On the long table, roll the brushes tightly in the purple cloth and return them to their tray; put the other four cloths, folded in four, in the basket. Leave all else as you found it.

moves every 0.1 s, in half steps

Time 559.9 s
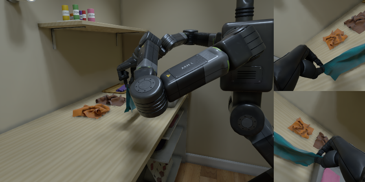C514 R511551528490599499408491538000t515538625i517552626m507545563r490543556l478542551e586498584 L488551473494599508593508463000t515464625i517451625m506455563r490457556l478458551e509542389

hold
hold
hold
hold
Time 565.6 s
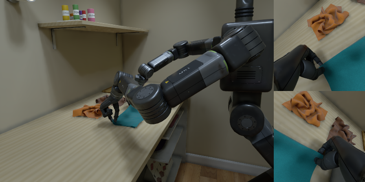C514 R492596537510599490408513536000t516537624i518555625m507544567r490542559l478540554e572517575 L469596480514599500592487462000t516464624i517447625m506457568r490459560l478459553e512550397

R487490506504500509500t499480500m500500503r500499505l500500502 L485492506504500509500t500518500m500500505
R485484506504502509500t499493499i499507499m500501503 L485486506504500509500t500507500i499492500r500500502l500500502
R487478506504500509500t500499500i500501500r500500502l500500502 L488480507504500509500t500501500i500499500r500500502
R493468503504492509500r500500501 L495470504502508510500l501500502
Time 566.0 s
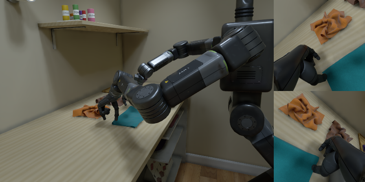C514 R489594539505600493407507537031t515515624i515579625m507543573r490540565l478539557e572517575 L466594482508600502592493462032t515485624i515421626m507456574r490460565l478461558e512549397

R498462501504484509500l501500502 L507468501500516509500
R504464498505478507500 L513468499499520507500e492482482
R502474495503476503500e508478508 L517474499499522507500
R503482492501476502500 L517480499498524505500
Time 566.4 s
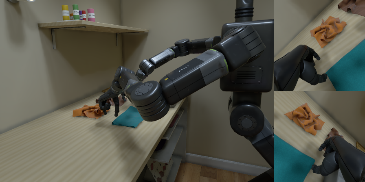C514 R488588539500600496403501526031t515515624i515579625m507544574r490540566l479539559e574513577 L466588483503600502588498453031t515485624i515422625m507457574r490460566l479461559e510547394

R499484494501474502500 L520486500500524504500
R504488494501472502500 L522488499500526504500
R501488493501472502500 L524488500498528505500
R502488490500470500500 L523488499497530503500
